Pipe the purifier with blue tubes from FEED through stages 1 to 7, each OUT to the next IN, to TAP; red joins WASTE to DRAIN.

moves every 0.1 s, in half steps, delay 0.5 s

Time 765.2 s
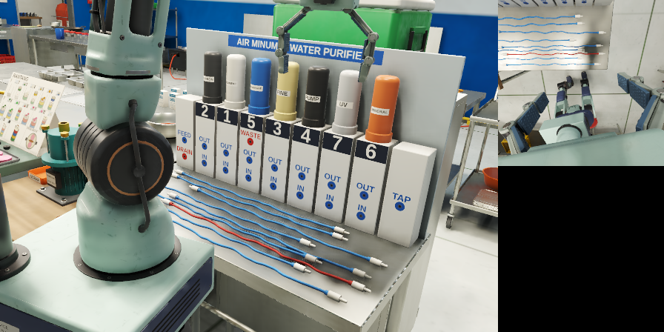C521 R534534451500600500592500460138e469462392

hold
B500501499
B501505497
B502510494
B503515491
B504520489
B504524487
B505527484
B506530482
B507533480
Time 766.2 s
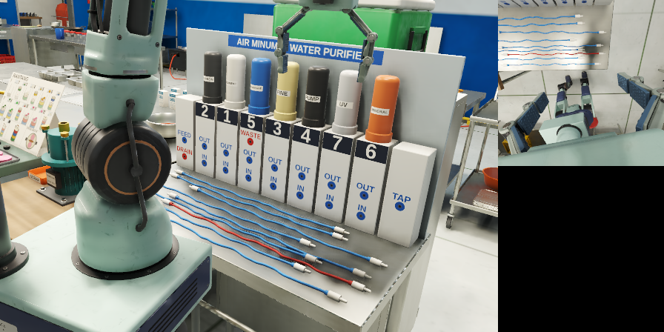C521 R534534452500600500592500460138e467462393

B507535479
B507536478
B507537478
B507537478
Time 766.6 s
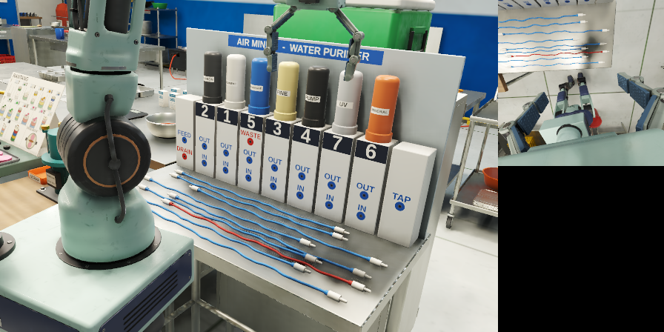C521 R528534454500600500590500456138e460462398

B508537479
B507536479
B507533480
B506530482
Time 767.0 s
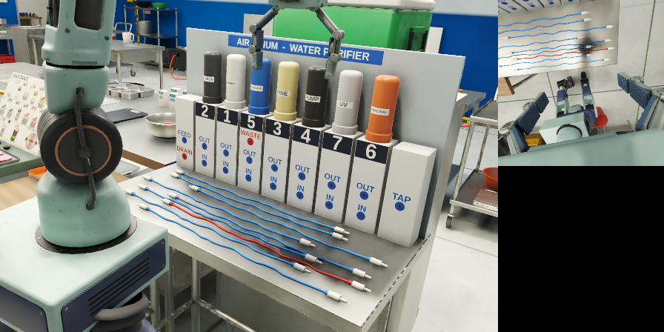C521 R520534459500600500587500450138e449462406

B505527484
B504524486
B504520488
B503515491
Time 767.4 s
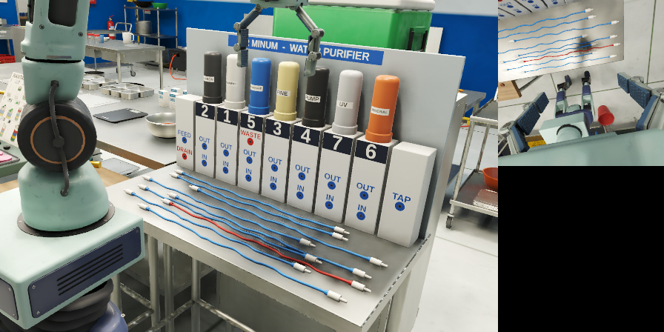C521 R513534463500600500584500446138e438462416

B502510494
B501505497
hold
hold
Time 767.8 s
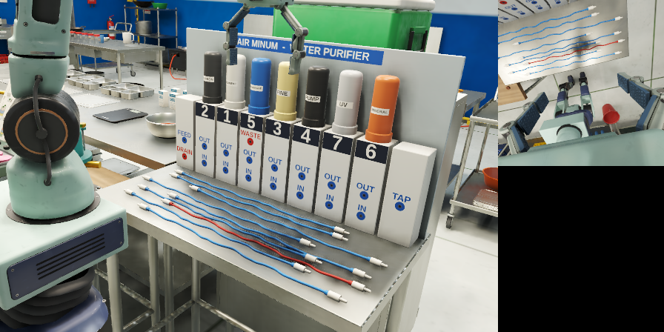C521 R506534468500600500581500441138e429462424

R490516520503492499460
R478534545504484500460
R468548565506476500460
R467556573509472499460
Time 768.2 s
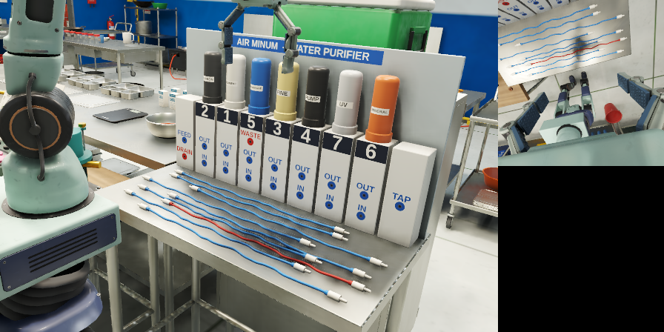C521 R504534470500600500579500439138e426462427

R464558576511472500460
R463558578511472500460
R465558579511472500460
R465560579511472500460
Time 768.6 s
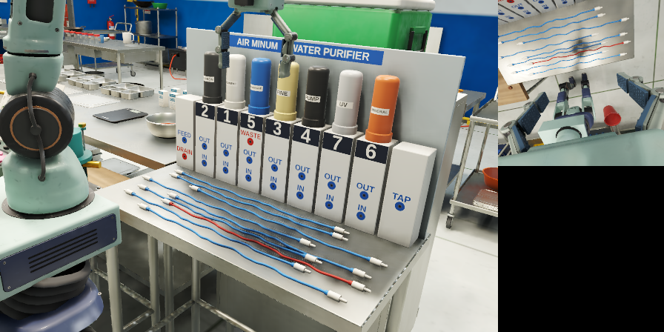C521 R502537474500600502583501444133e426462428

R463558578511472498460
R464558576511472498500
R463558578511470500500
R465560579511470500500
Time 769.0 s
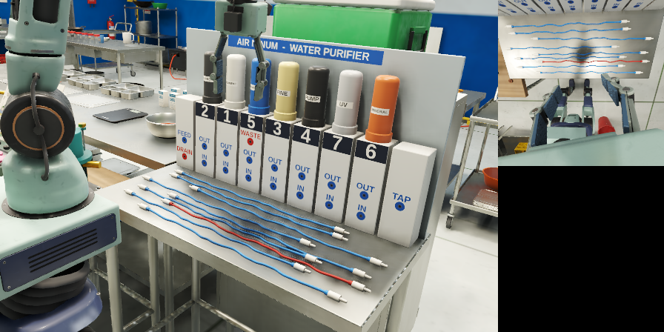C521 R494550490499600508593504463079e427463430

R465558579511472500500
R463558578511472500500
R465558579511472498500
R466558577511472498500
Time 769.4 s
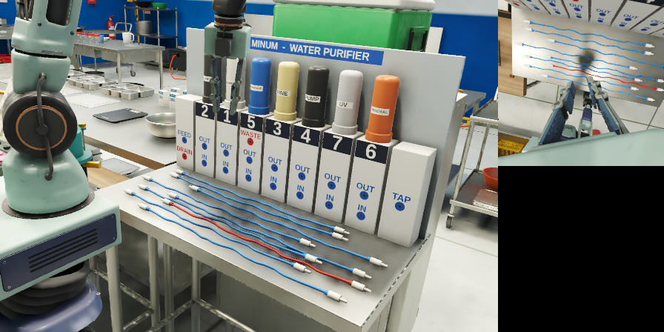C521 R486563507497599515598505483024e432464435

R465558579511470498500
R466560581511470500500
R467560579509472499500
R465558579511472498500
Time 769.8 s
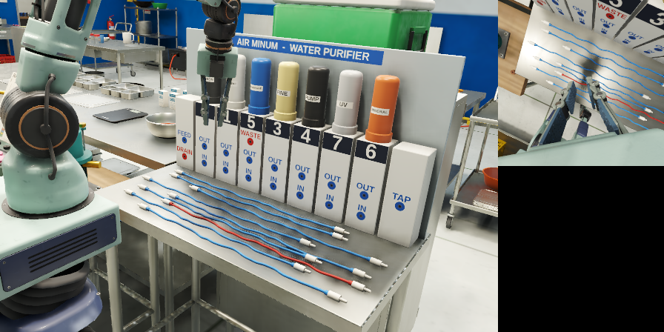C521 R478576524493598521600506506024e441468443

R465556579511472498500
R467558579511472500500
R466560581511472500500
R467560579511472498500
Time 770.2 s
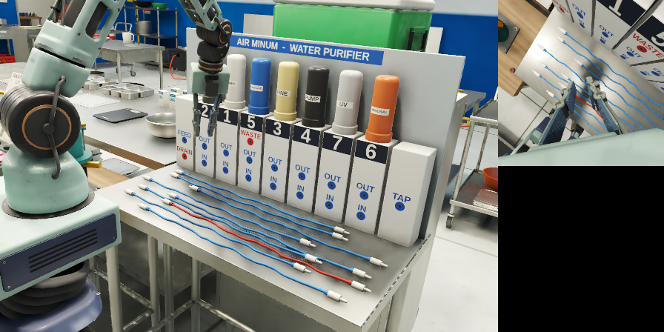C521 R470589541488596526596504528024e450475453

R468558578511472498500
R468558578511472500500
R470560576511472500500
R476560568510474497500
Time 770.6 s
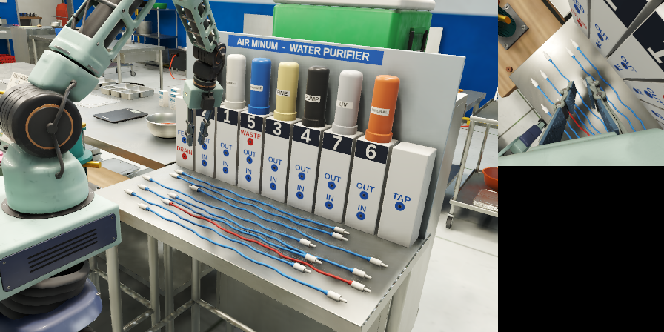C521 R463601558483594529588501548024e458486466

R484554545507484498500
R494546521504494500500
R502526505
R502508501
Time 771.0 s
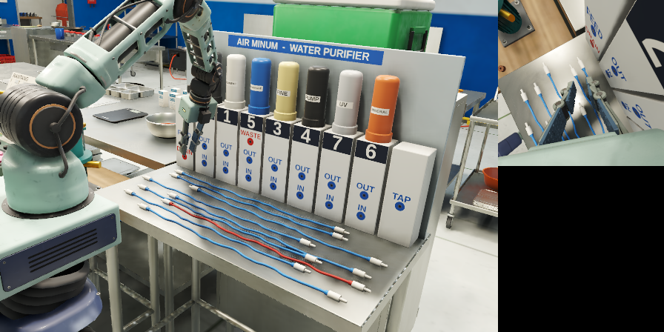C521 R456613573477592532577497563024e463502480

hold
hold
hold
R496518500
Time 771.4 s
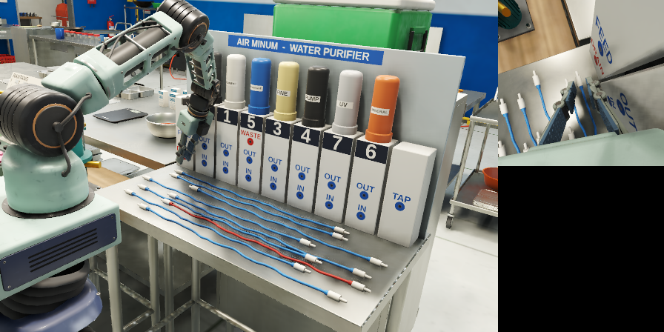C521 R451626586472591532567494574024e464516488

R489534500502500501500
R489538500501502503500
R492530499
R495524502
R495522502
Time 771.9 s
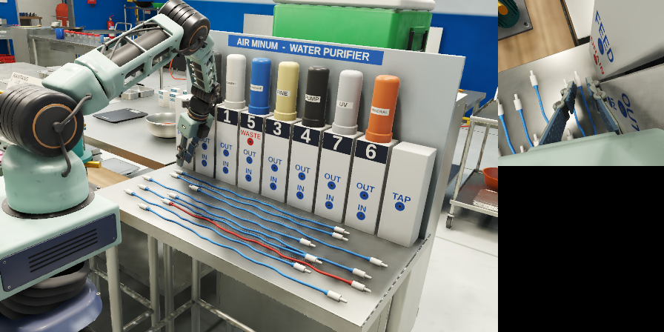C521 R451628586473590533567493574024e464517488

R497514501
hold
R499504502500500500476
hold
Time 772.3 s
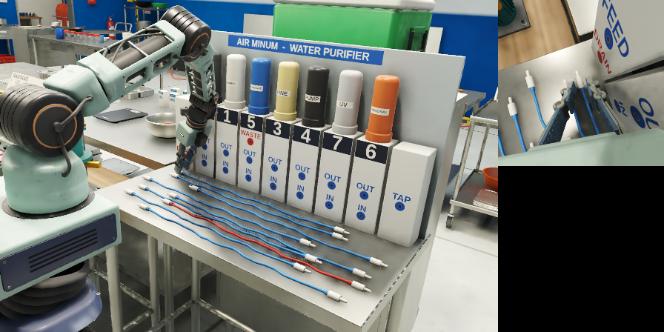C521 R449634586472590534567493574024e465521490

hold
hold
hold
hold
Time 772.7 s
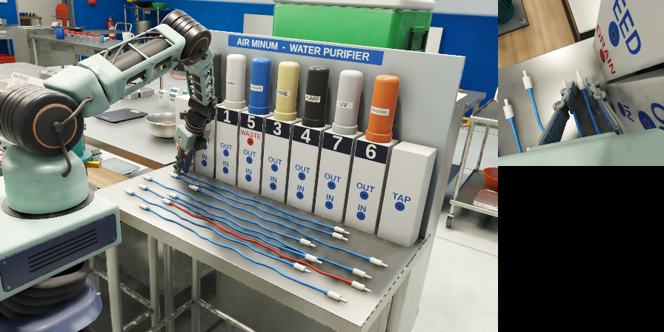C521 R449637586472590534567493574024e465523491

hold
hold
R501492498500510500500
R497484497500520500500
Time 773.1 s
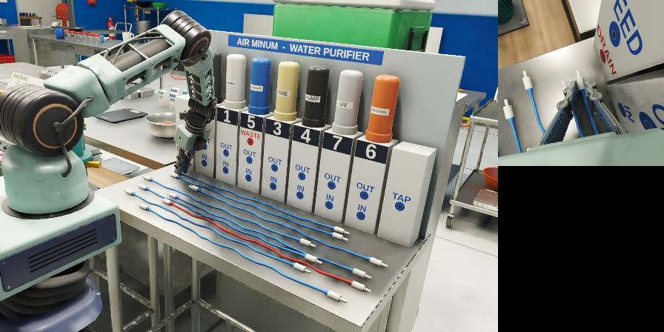C521 R448637586472590534567494574014e465523491

R492474493500528500500
R492470493499534502500
R492468493499536502500
R491468495499536502500
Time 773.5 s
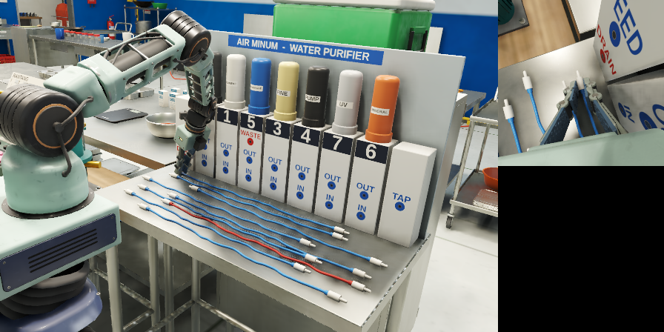C521 R448637586472590534567493574013e465523491

R491468496499536502500
R492468499499536502500
R492468499499536502500
R491470501497536501500
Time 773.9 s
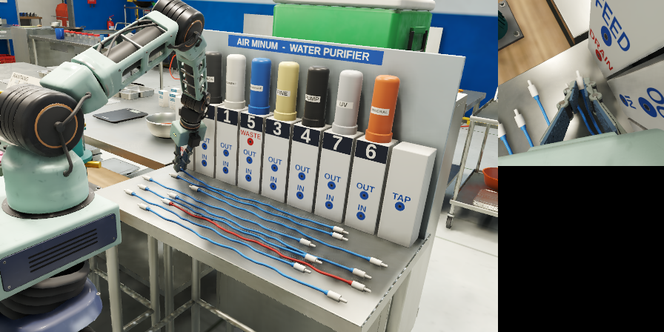C521 R447633585479590539580494559013e460514489

R490470503497538501500
R490468505499538502500
R490468505499536502500
R492468505499536502500
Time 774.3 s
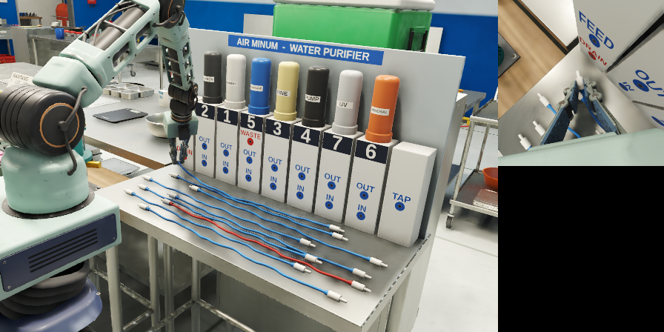C521 R446626584488589543594495535013e450503489

R491470507499536502500
R490470509500536500500
R490470509498538499500
R490468509499538502500
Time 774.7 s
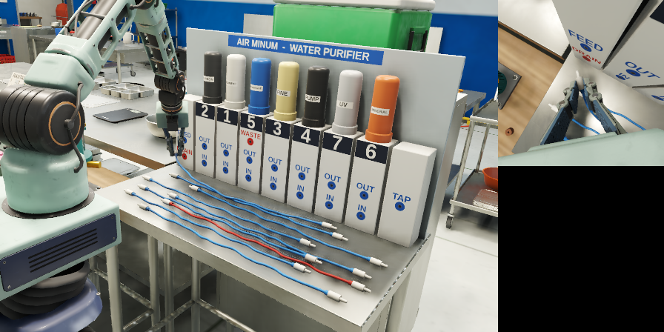C521 R444620584498590544599497511013e435496490

R492472510499536502500
R495476509499536502500
R494482510499536502500
R496488511500534500500
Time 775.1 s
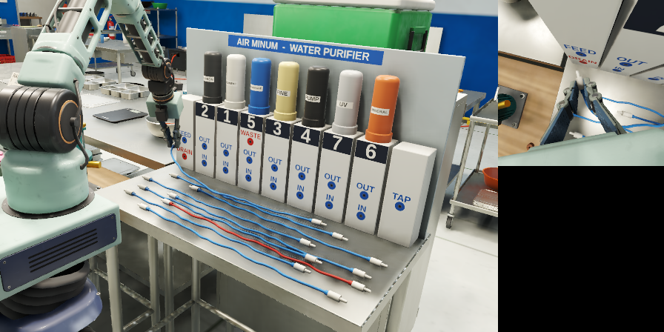C521 R442612586509590543598499481013e420493490

R502504516500524500500
R507516520500514500500
R512530520
R512534518
